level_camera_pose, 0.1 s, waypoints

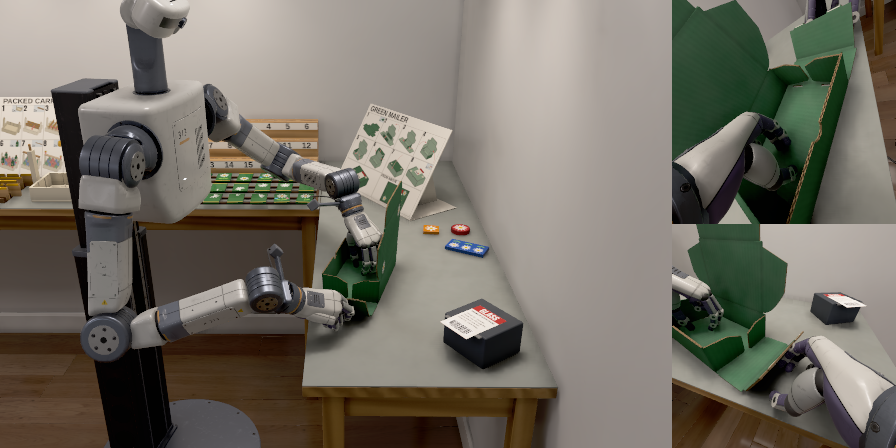R -19 776 1239, 13 82 55, 99 -14 -1, 38, tips 15 21 124, 24 73 126, 7 74 125, -10 40 67, -21 39 60. L 62 777 1480, 2 100 6, -55 -3 83, 30, tips 15 -24 124, 24 -69 124, 6 -70 125, -10 -40 67, -22 -39 60. Base. Camera 1594, 0 40 91, 100 0 0
R495694560513582555599486499038t500500500i500500500m500500500r500500500l500500500 L516694620502600506445497583030t500500500i500500500m500500500r500500500l500500500 B500500500

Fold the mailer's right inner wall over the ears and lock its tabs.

R497691562518582553597476503039t500500501r500499499l500499500 L515699620501600509445493583045t500499500i503473501m500500501r500501499l501500500
